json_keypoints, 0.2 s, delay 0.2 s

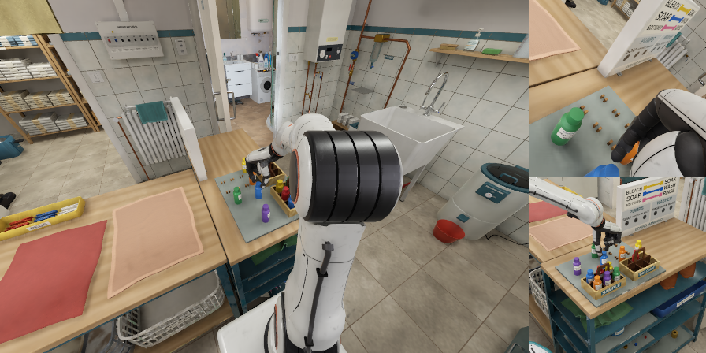R 575 -142 111, -1 0 -100, 94 34 -1, 17, tips 22 39 177, 22 93 178, 9 61 105, -14 57 94, -31 55 84. Base. Camera 16 117 670, 67 -35 -65, -46 -89 0
{"arm": {"points": [576.0, -142.4, 230.8, 557.6, -148.2, 110.9, 591.9, -135.6, 110.6], "thumb": [21.6, 39.1, 176.7], "index": [21.8, 92.9, 178.2], "middle": [9.1, 61.2, 104.9], "ring": [-14.3, 57.1, 93.6], "little": [-30.6, 55.4, 84.4]}, "base": [0.0, 0.0, 0.000]}

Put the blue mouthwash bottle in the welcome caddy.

{"arm": {"points": [575.7, -141.9, 223.4, 563.0, -145.8, 103.5, 586.4, -137.2, 103.3], "thumb": [20.7, 47.4, 176.8], "index": [22.0, 83.6, 178.3], "middle": [8.9, 61.7, 104.9], "ring": [-14.4, 57.1, 93.6], "little": [-30.3, 55.5, 84.6]}, "base": [0.1, 0.0, 0.000]}
